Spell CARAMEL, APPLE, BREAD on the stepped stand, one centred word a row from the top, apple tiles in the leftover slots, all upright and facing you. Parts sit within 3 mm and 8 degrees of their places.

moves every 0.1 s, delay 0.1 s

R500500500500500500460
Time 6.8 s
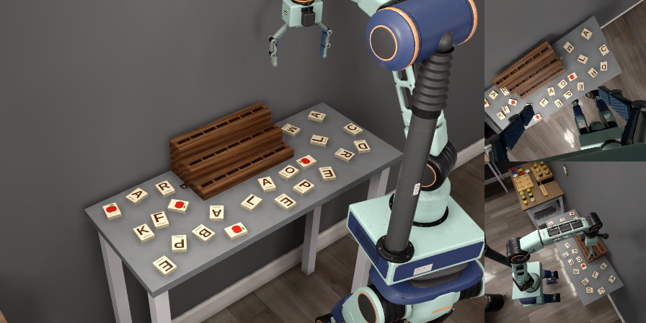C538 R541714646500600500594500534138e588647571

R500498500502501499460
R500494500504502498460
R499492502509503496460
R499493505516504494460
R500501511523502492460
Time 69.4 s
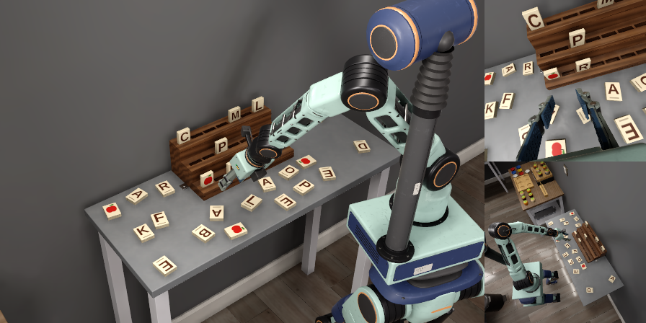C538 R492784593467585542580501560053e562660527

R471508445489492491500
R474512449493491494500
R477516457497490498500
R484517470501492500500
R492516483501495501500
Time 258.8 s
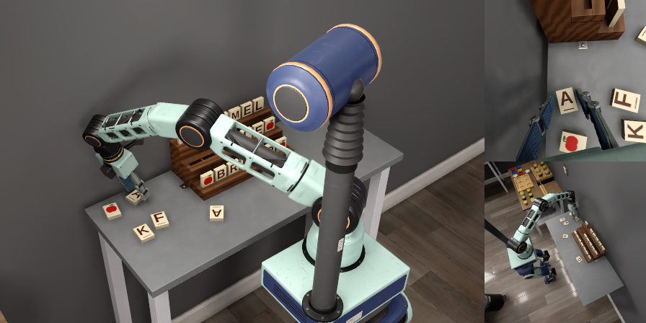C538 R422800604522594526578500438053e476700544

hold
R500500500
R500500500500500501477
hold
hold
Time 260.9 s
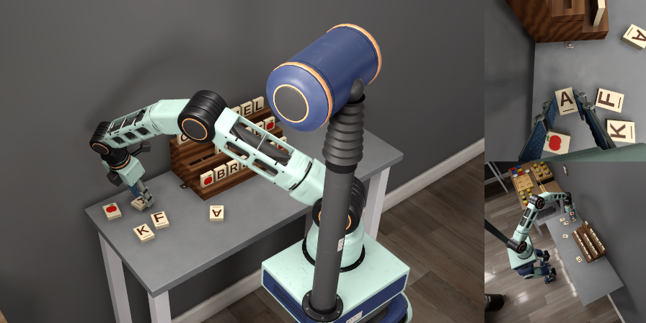C538 R427799597521594526578500438039e478691539

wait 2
R501502501500500499500
R501505501
R500505500501500499500
R500500500500500500500
hold
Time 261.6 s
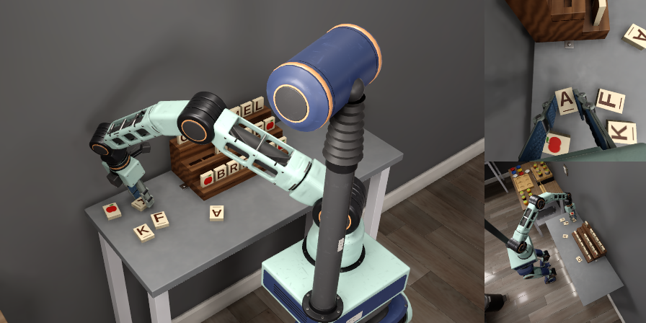C538 R427801597522594527578500438039e478692540

hold
hold
hold
hold
R500500500500500500514
R500500500501500500500
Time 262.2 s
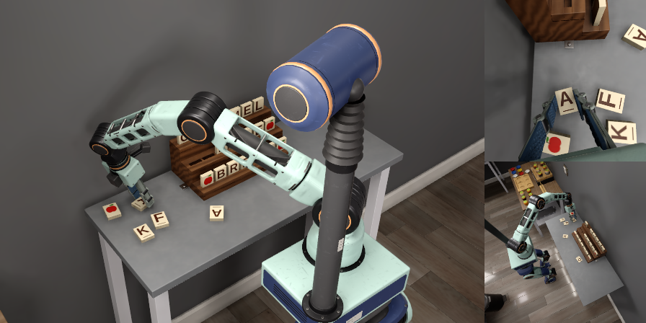C538 R427800597522594526578500438039e478692540

hold
hold
hold
hold
R500494500
R500488500498500501500
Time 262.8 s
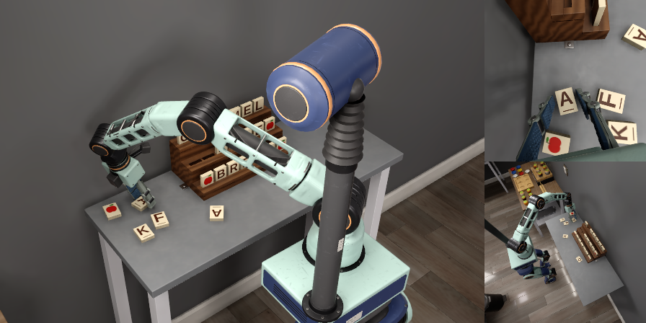C538 R427800597522594527578500438053e478692539

R501483501493500505500
R503481502486500511500
R504480503479500517500
R505482504475501520500
R505488505473501521500
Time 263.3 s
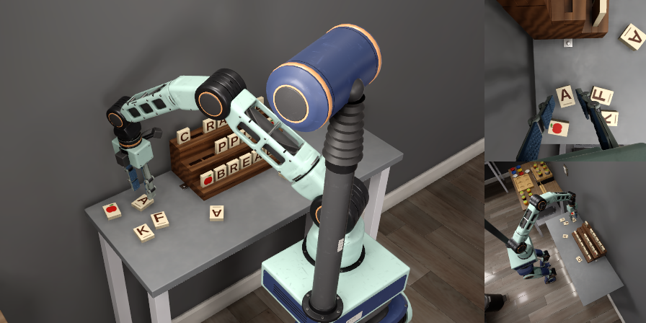C538 R428791598503600504578500438053e488682549

R504494504473500521500
R503501505475500520500
R502506504480500517500
R501511502488500511500
R501512500494500505500
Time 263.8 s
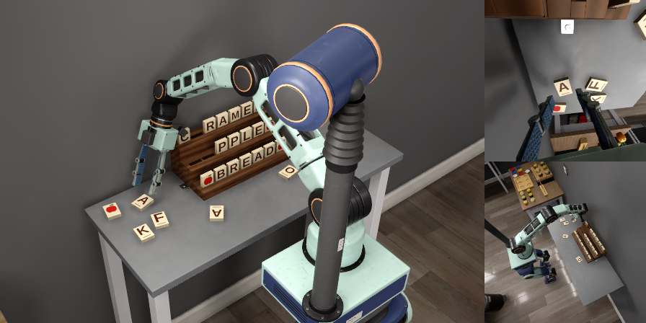C538 R430791600471589464578500438053e507685574

R500508499
hold
hold
hold
hold
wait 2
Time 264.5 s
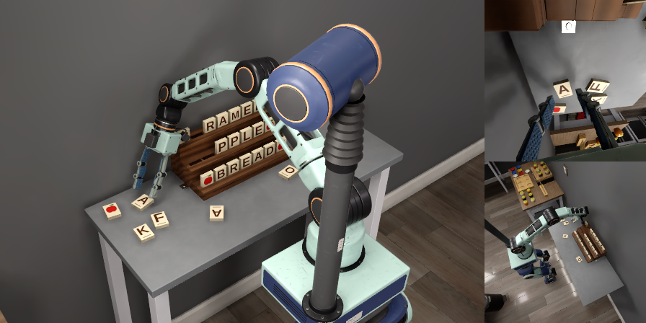C538 R430793600469587461578500438053e509688577

R499506501
R498513502
R498517502
R499516501
R501512500
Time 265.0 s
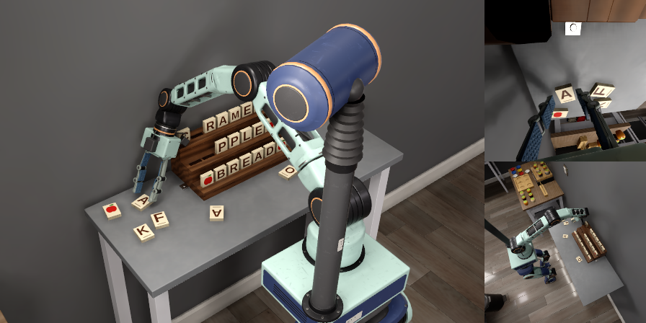C538 R430799601469587461578500438053e508691579

R500506500
hold
R500501500
R500500500500500500477
hold
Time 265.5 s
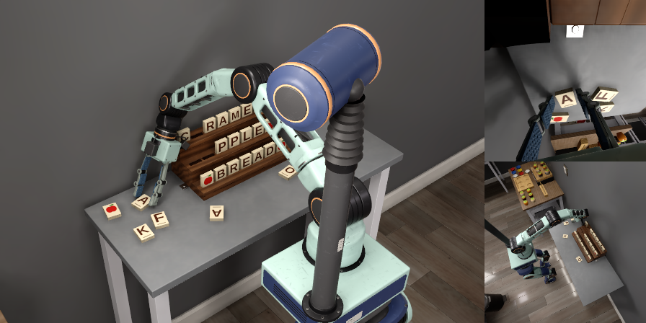C538 R430801601469587461578500438053e507693579

hold
hold
hold
hold
hold
